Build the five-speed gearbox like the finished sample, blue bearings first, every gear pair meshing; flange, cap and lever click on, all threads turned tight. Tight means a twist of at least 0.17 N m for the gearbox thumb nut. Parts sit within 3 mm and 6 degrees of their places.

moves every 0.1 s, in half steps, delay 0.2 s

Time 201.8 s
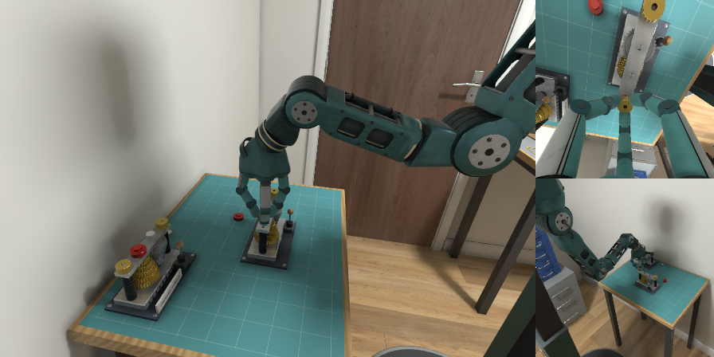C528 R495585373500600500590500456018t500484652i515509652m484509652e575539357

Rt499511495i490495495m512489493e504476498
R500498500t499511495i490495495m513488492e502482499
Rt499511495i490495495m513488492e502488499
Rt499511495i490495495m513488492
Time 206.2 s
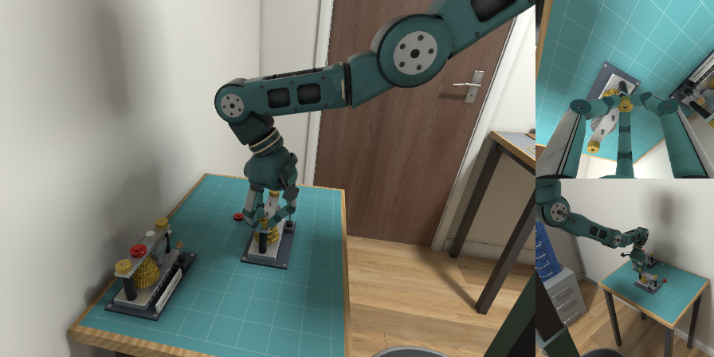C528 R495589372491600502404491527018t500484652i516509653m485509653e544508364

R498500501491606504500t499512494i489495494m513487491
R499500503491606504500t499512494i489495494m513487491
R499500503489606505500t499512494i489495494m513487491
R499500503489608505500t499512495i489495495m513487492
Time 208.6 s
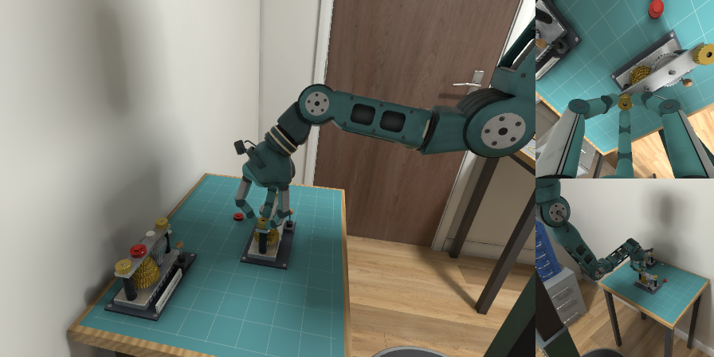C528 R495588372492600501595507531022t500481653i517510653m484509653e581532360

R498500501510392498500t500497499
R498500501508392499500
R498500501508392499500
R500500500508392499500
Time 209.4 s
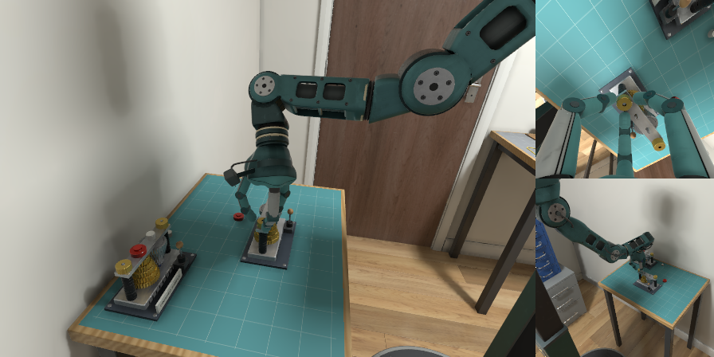C528 R495588373491600502467495594030t500477652i520511653m480511653e558519369

R499498498510394498500
R501500497510392498500
R501500497508392499500
R500500500510392498500
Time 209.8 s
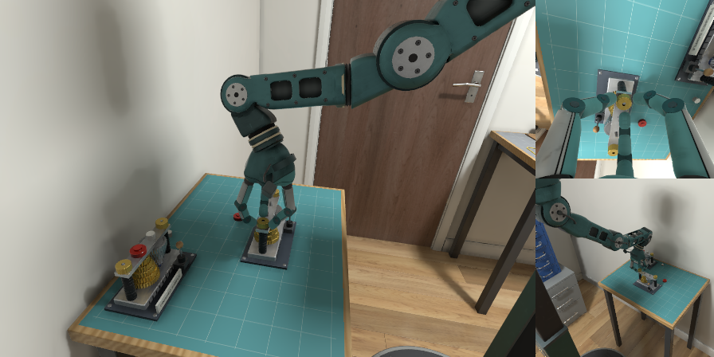C528 R495588373491600502410491542030t500477652i520511652m480511653e547510367

R500498500510392498500
R500500500510392498500
R500500500510394498500
R502500499510394498500
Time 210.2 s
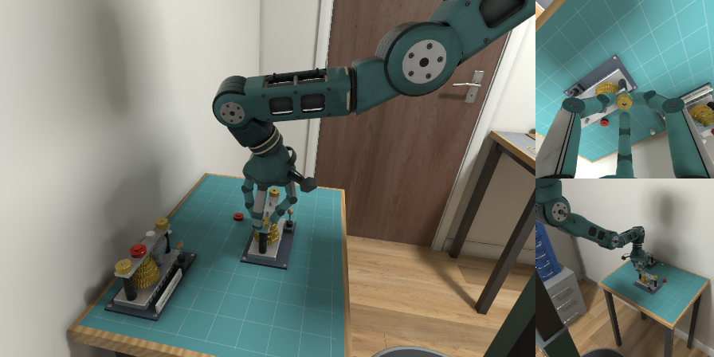C528 R495588373491600501407492464030t500477652i520511652m480511653e546510360

R502500499511394500500
R502500499511392500500
R502500499510392498500
R502500499510392498500
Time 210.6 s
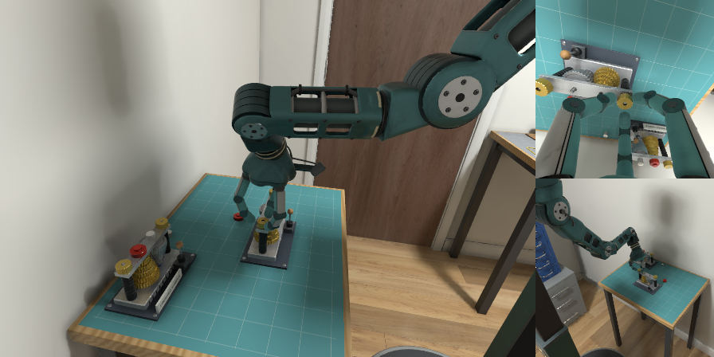C528 R495588373491600501460497408030t500477652i520511652m480511653e556520355

R502502499510392498500
R503502501511392500500
R501500502509392501500
R501500502508396499500
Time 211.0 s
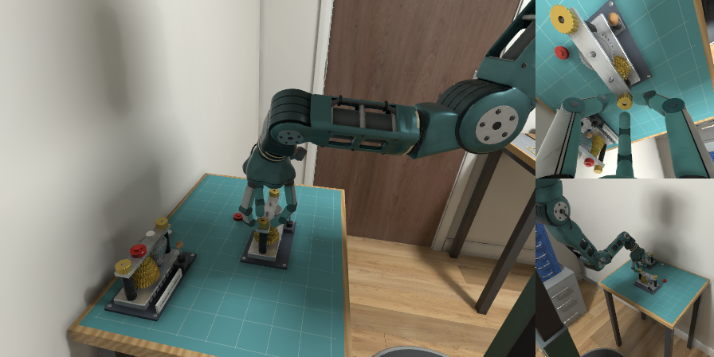C528 R495588372492600501529503404030t500477652i520511652m480511653e570528354

R500500500508402499500
R498500501507418501500
R499500503505452502500
R501500502
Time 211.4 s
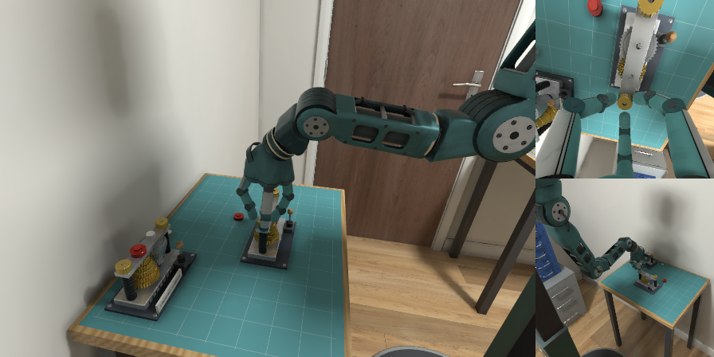C528 R495588372492600501590508458030t500477652i520511652m480511653e580532356

hold
hold
hold
R500504500499506498500t500501500m502499499
R500508500497516499500t500505500i496498500m505497499
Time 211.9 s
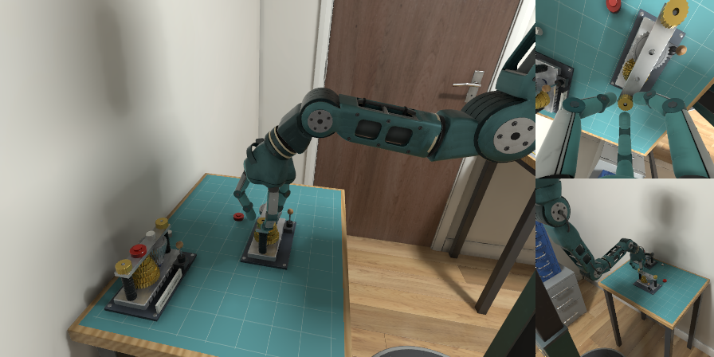C528 R495588373491600502595509471030t500477652i520511652m480511653e582533357

R500506500496546500500m505497500
R502504499494576500500t500505500
R500500500492596501500t500499500i496498500m499501500
R500500500492604501500t500503499i497498499m504498498
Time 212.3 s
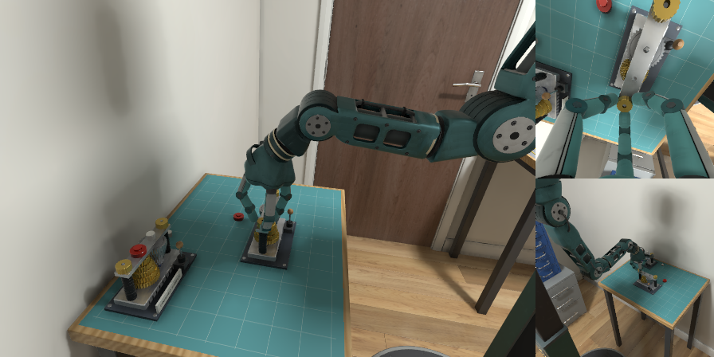C528 R495589373492600501589508456023t500480652i518510652m483510652e581532356

R497500499492608501500t500508497i492495496m509495495
R497500499492608501500t500512495i488493493m515491492
R498498501492608501500t500512495i487493493m516491492
R498498501492608501500
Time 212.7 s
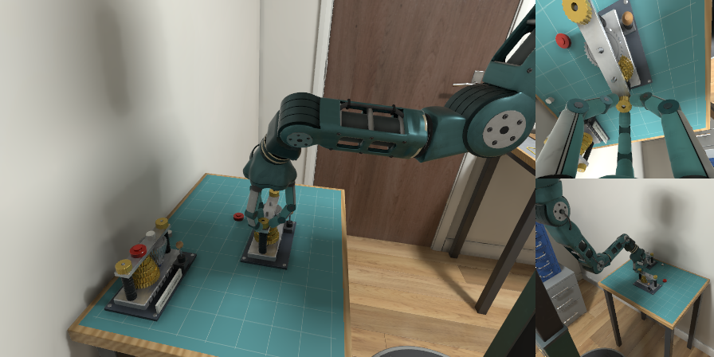C528 R495589372492600501536504407020t500481652i515508652m484509652e572529354

R498498501490608502500t500511495
R498498501490608502500
R499498503489608500500
R499498503489608500500
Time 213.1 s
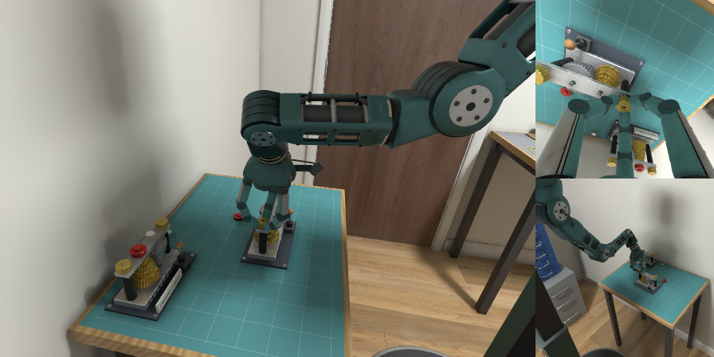C528 R495589372491600502459498409018t500482652i514508651m485509652e558521354

R501498502489608500500
R501498502488610503500
R501498502488610503500
R501498502488608503500
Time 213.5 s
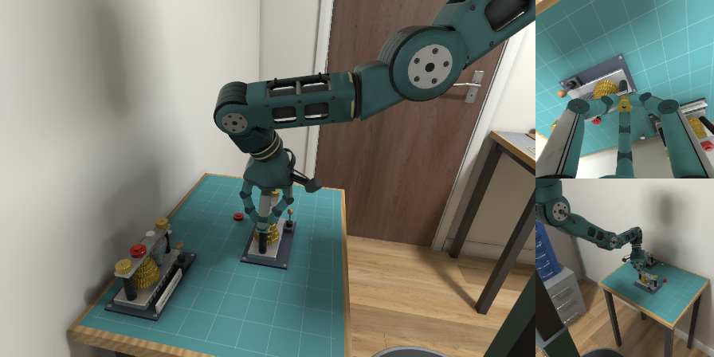C528 R495589372492600502406493466018t500483652i514508652m485509652e546510359

R501498502488608503500
R501500502488610503500
R500500500489610505500
R502498499489608505500
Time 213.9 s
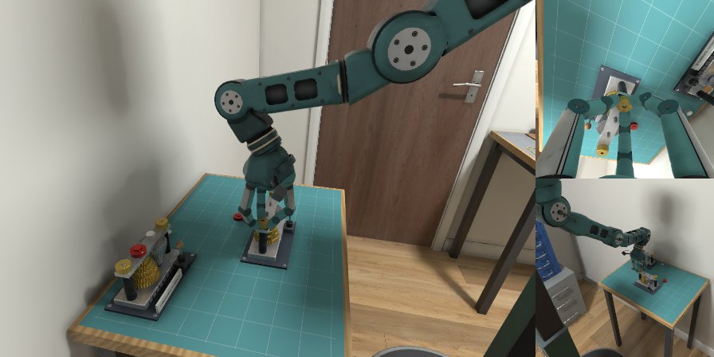C528 R495589373492600502410492543018t500483652i515508652m485509652e544508366

R502500499489610505500
R500500500489610505500
R502498499491608504500
R502498499491610504500
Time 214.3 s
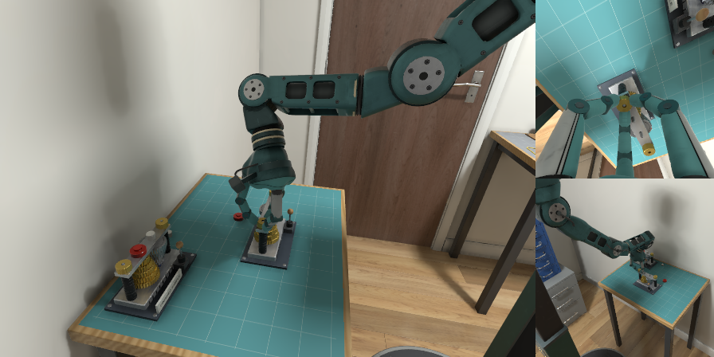C528 R495589373493600502468496595018t500482652i515508652m486508652e555517369

R500500500490610506500
R499498498490610506500m514493492
R501498497492610506500
R499498498492608506500
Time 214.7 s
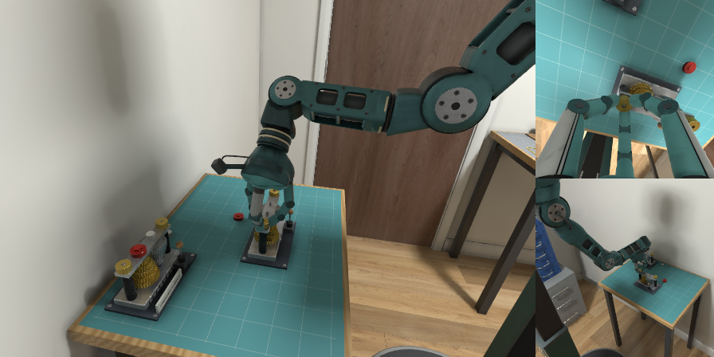C528 R495589373494600502545501589018t500482652i514508652m486508652e569527366

R499498498492604506500
R499498498493600505500
R497498499495578504500
R497496499498540505500
